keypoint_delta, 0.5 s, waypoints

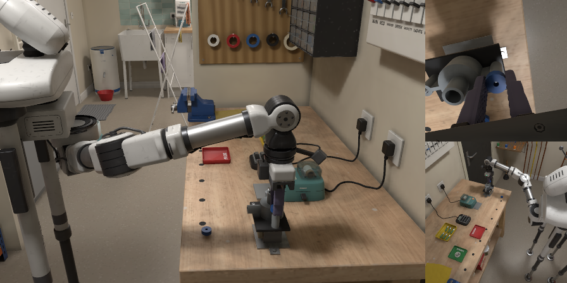R 141 476 759, 0 100 0, 4 0 -100, 24. Base. Camera 597, 0 38 92, 100 1 0

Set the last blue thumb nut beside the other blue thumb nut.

R500500500482501462517500537 B500500500
